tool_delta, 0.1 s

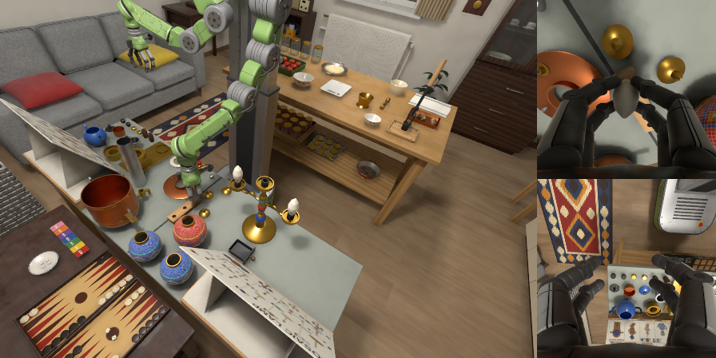R -592 601 1317, 0 100 0, 87 0 -50, 65, tips 18 -40 146, 18 40 146, -18 40 146, -18 -40 146. L -231 823 672, 0 100 0, 42 0 -91, 10, tips 19 12 146, 18 -14 146, -18 -15 147, -18 13 146. Base. Camera 883, 7 72 69, 100 -10 0

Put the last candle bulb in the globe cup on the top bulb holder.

R500500500500500500501t500500500i500500500m500500500r500500500 L500500500500500500490t499484493i500522490m500524488r500477489 B500500500
